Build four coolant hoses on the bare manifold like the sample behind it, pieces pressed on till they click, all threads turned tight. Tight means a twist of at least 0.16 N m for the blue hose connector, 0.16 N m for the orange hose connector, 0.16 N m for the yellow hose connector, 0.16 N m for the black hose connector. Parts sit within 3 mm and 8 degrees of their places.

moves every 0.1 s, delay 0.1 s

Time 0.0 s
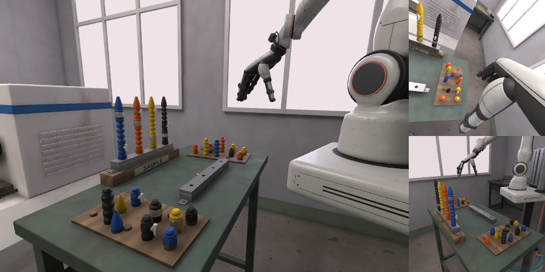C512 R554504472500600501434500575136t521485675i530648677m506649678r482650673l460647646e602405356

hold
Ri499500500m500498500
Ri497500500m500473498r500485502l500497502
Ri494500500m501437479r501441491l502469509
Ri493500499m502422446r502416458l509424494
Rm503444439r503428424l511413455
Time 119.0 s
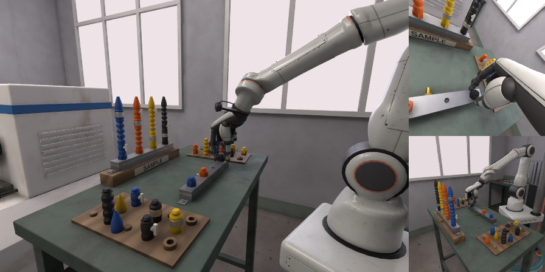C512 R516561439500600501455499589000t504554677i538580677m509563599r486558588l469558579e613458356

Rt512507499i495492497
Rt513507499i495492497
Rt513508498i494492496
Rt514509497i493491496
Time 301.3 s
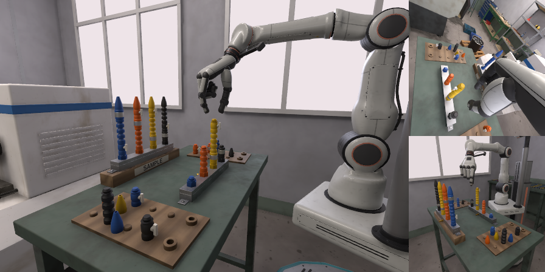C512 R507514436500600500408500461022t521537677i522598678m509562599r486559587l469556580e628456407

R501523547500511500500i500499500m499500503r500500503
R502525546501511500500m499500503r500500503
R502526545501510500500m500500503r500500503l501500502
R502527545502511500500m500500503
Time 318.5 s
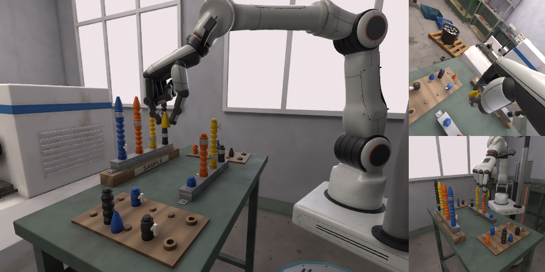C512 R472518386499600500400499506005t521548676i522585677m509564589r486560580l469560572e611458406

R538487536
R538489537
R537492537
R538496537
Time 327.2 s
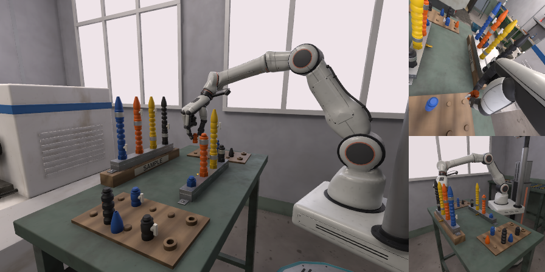C512 R487549485500600501416500445008t521546676i522585678m510564589r486560580l469560572e590471440

R493451479
R492454472500501500500
R491460466500502500500
R492465460499502500500
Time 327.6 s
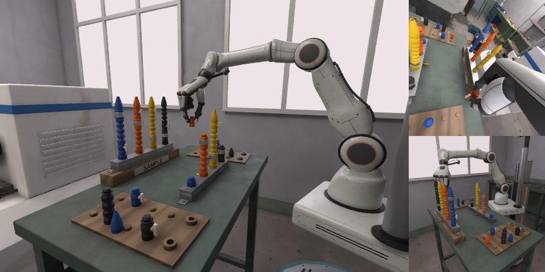C512 R484526474500600501415500448008t521546676i522585678m510564589r486560580l469560572e592468434

R494471455499502500500
R497477451500502500500
R499483449500502501500
R502488448
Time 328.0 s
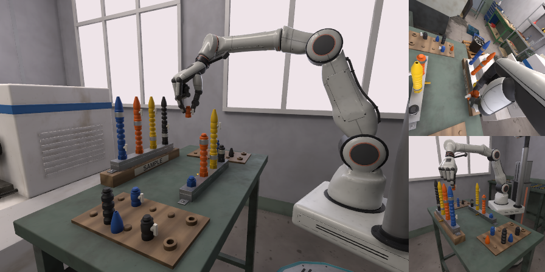C512 R481515454500600501413501451008t521546676i522585678m510564589r486560580l469560572e596464426

R506493447499501500500
R510497447499502500500
R513500448
R516501448500502501500
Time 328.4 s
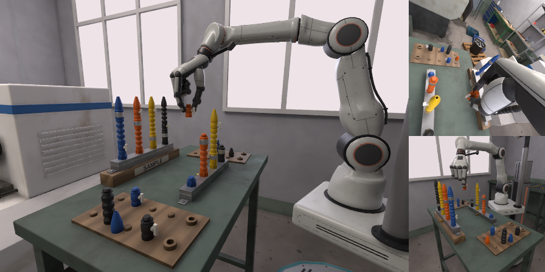C512 R484513431500600501412500453008t521546676i522585678m510564589r486560580l469560572e606459416

R519504450500502500500
R523507451499502500500
R523510460
R520512470499501500500
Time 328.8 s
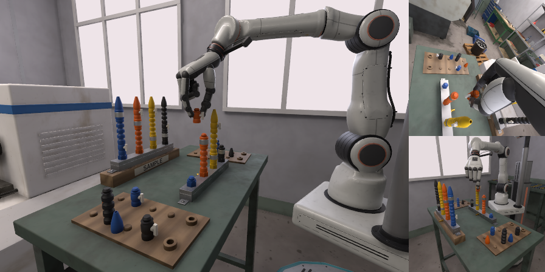C512 R492515412500600501410500456008t521546676i522585678m510564589r486560580l469560572e620456409

R514511482499501500500
hold
hold
hold
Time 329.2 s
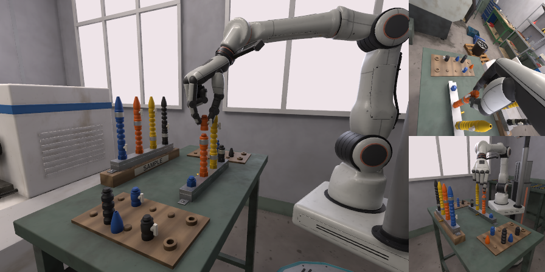C512 R498520403499600501410500457008t521546676i522585678m510564589r486560580l469560572e628456408

hold
hold
hold
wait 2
R501504502500498500500t505526491r500501499
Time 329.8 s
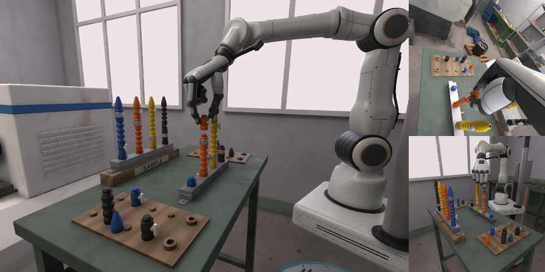C512 R498519403500600500410500457008t521546676i522585678m510564589r486560580l469560572e628456408

R501508503500496500500
R501510502500497500500
R501509501
R501508500
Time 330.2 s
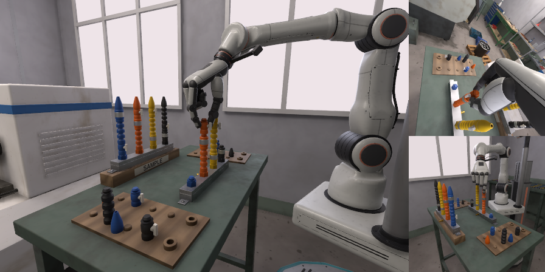C512 R497523404500600500412500453008t521546676i522585678m510564589r486561579l469560572e627456408

R501508500
R501507500
R502509501
R501512501
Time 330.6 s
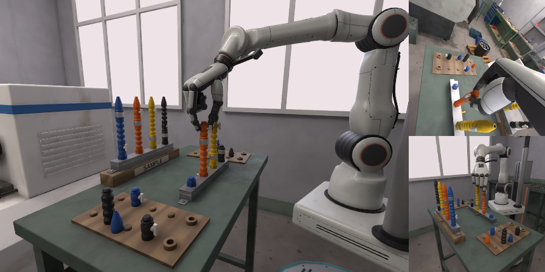C512 R497525404499600500412499453007t521546676i522585678m510564589r486561579l469560572e626456408

R501514500
R501514500t503525491
hold
hold
R502507501
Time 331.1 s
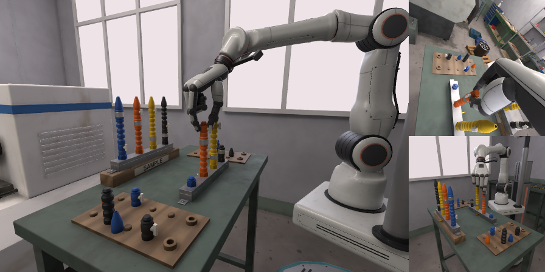C512 R497525404499600500412499453007t521546675i522585677m510564589r486561579l469560572e627456408

R502502501
R501499501
R501498501
R501497501
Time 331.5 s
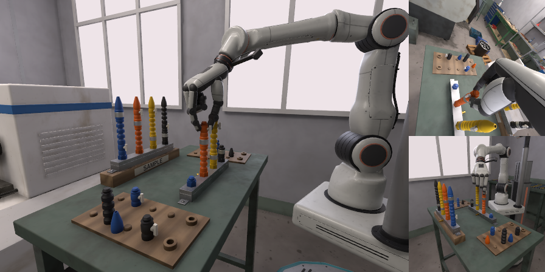C512 R497525404500600500412500453008t521546675i522585677m510564589r486561579l469560572e627456408

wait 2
R501498500t501513497i502487496
R501499500t499500500i500499500
Rt500499500i500501500
R501498501t500499500i500502500
R501486501t501499500i500502500
R501472500t500498500i499502500
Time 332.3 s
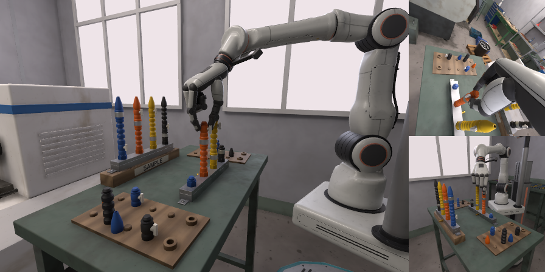C512 R497525404500600500412500453011t521543676i522587678m510564589r486561579l469560572e626456408

R501460499t500494500i499507500m500497504r500500504l501497503
R498459497500499500500t500495500m500499505r500498505l500498504
R486474489m499498511r500497510l501497508
R474494480500498500500t500499501i500502500m499501507l500499505
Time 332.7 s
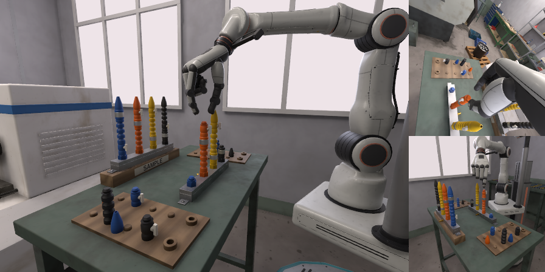C512 R497512404499600500412500453016t521540676i521592678m510562591r486560581l469558574e626456408

R466512475500498500500m499500505r500500505
R465522474500498500500m500500503r500500503l501500502
R467528474500498501500m500500503r500500503l501500502
R467531475500498501500m500500503r500500503l501500502
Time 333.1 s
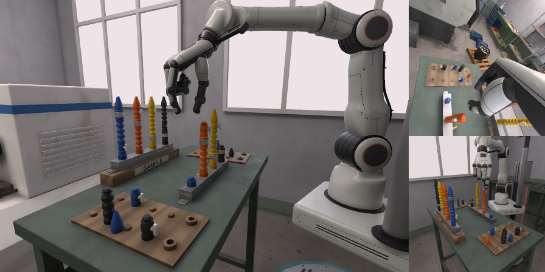C512 R486511395500600501413500451020t521537677i521596678m509562599r486558590l469556580e613457409

R469532476499498501500m500500503r500500502l500500503
R470534477499498502500m500500503r500499502
R471535477499498502500m500500503
R471535477499498502500l501499501
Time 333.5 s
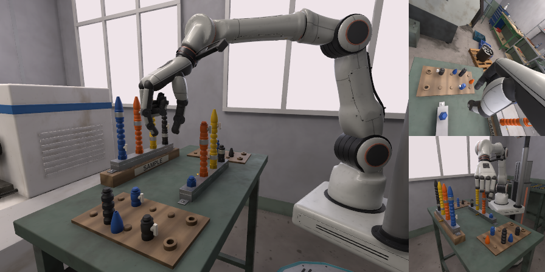C512 R470526382501600501415501448020t521537677i521596678m509561603r486558593l469556584e599461407

R472536478500498502500
R474537479500498502500
R480533485499498502500
R487527490
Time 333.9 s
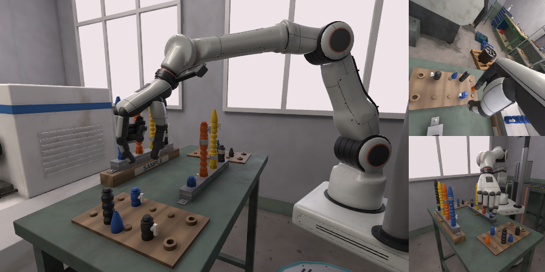C512 R458542372500600502417501445020t521537677i521596678m509561605r486557594l470555585e585467404

R494514495
R499505498500500501500
hold
hold
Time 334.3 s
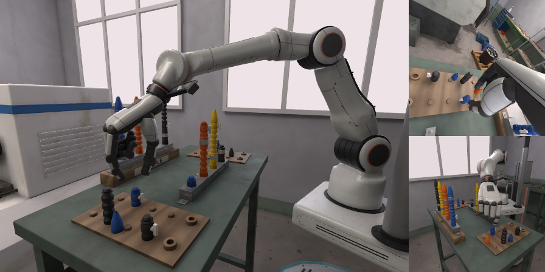C512 R454549369499600501417500444020t521537677i521596678m509561605r486557594l470555585e581469403

R502512501
R502524501499500500500
R501529500
R501524500t500504500i500497500
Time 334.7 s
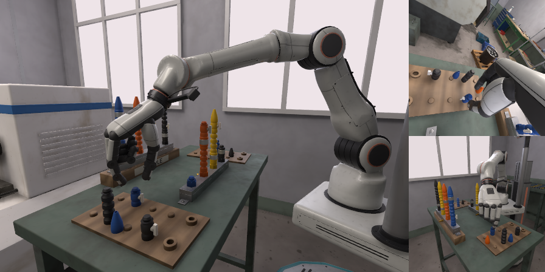C512 R454552369499600501417500444020t521537677i521596678m509561605r486557594l470555585e580470403

R501518500t500506500i500495500
R501511501t500506500
R501505501t500505500i500495500
Rt500505500i500495500
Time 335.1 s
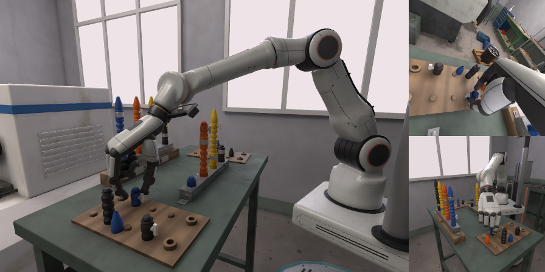C512 R454563369499600500417500444013t521543677i522592678m509561605r486557594l470555585e578471403

Rt500505500i500495500
Rt500500499i500494500
Rt501510497i501490497m500501499r500501498l500500499
Rt502521493i503480493m500500496r500500496l501500496
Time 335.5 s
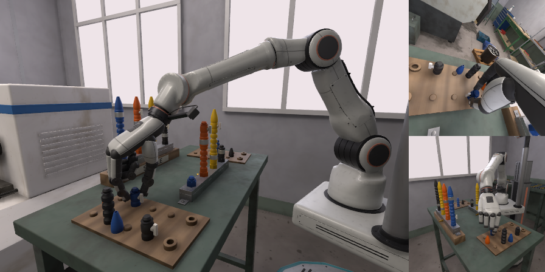C512 R454563369499600500417499444008t521545677i522589679m509561605r486557594l470555585e578471403

Rt503531489i505474489m500500495r500500496
Rm500500495r500500496l501501496
Ri505474490m500500495r500500496l501501496
Rt503529490m500500496r500500496
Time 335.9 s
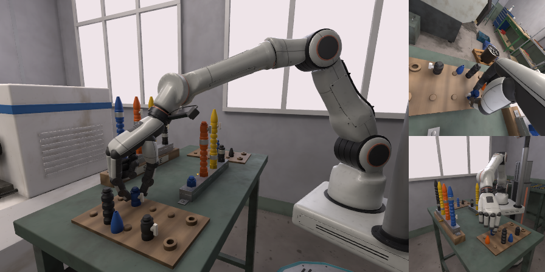C512 R454563369499600500417499444006t521547676i522586678m509562601r486557590l470555581e578471403

R502497500m500500496r500501496l500501497
R503486501m500500496r500501496l500501497
R507473503
R521467509500501500500t505528490m500500496r499501496l500501497
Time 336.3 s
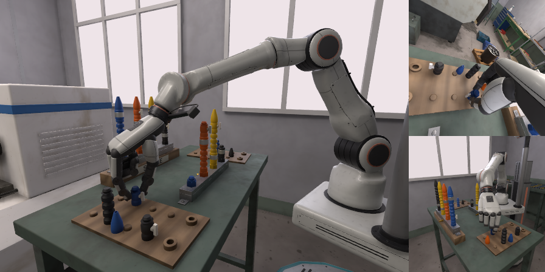C512 R454563369499600500417500444006t520547676i524587678m509562596r486557585l470557577e579471403

R535469515500502500500
R543474519500502500500m500501497r499501497l500501498
R547479520
R548487521500501499500m500502498r500502499l500501499
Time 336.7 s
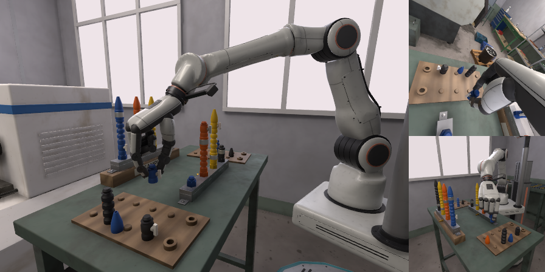C512 R467548375498600500416498446006t521547676i524587678m509562591r486558581l469558573e594463405

R547492521501501498500
R538502517501501498500
R527510512t506529490r500502499
R515510507
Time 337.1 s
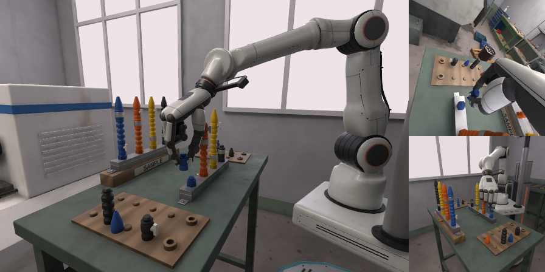C512 R485545384498600500415498447007t521547676i524587678m509564589r486560580l469559573e613457408

hold
hold
R501499500
R501500500500501499500
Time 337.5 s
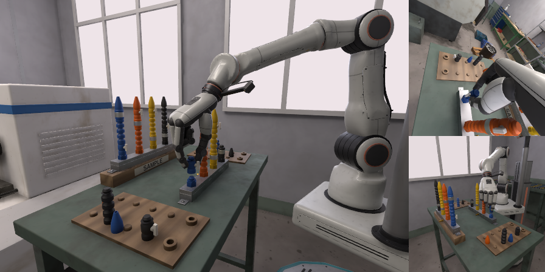C512 R489548386499600500415499447007t521547676i524587678m509564589r486561580l469559572e615457408

R501504500500502499500
R501508501501502499500
R501510501
R501508501500501500500
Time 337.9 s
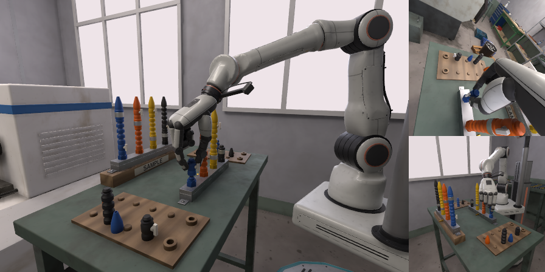C512 R489550386501600501414501449007t521547676i524587678m509564589r486561580l469559572e614457408

R501508501
R501508500
R501508500t507528490
R501510500
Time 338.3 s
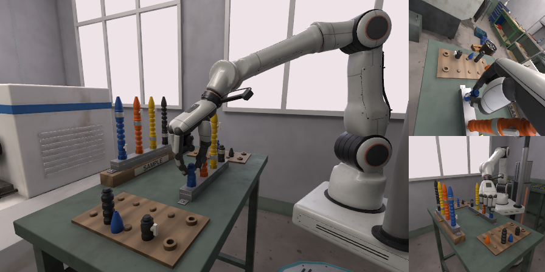C512 R489553386500600501413501450007t521547676i524587678m509564589r486561580l469559572e613457408

R501512500
R502514500t503528490i503473490
hold
hold
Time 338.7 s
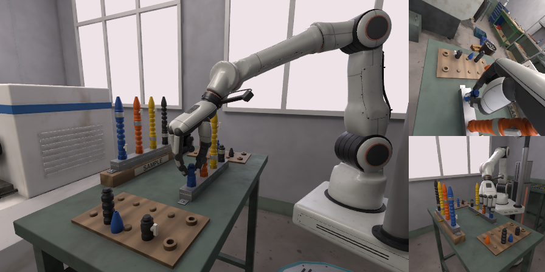C512 R489553386500600501413500450007t522547676i524586677m509564589r486561580l469559572e613457408

hold
R502507501
R502502501
R501499501
R501497501
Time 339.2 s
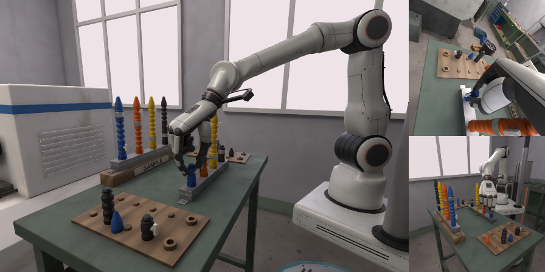C512 R489553386500600501413500450007t521547676i523586678m509564589r486561580l469559572e613457408

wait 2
Rt501515496i501486496
R501499500t500499500i500499500
Ri500501500
R501498501t500499500i500501500
R501486501t500499500i500502500
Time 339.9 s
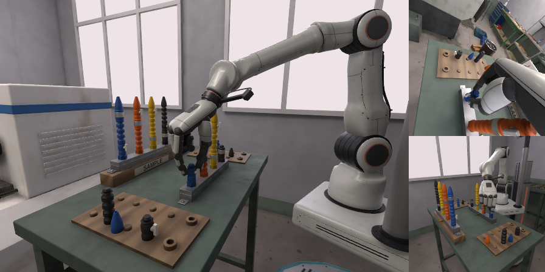C512 R489553386500600501413501450011t521544677i523588678m509564589r486561580l469559572e613457408

R501471500t500498500i500502500
R499459494500499501500t501492500i500507500m500497504r500497504l501498503
R495457487t501493500i499506500m500499505r500496505l501496505
R489468473500498500500m500497511r500497509l500499506
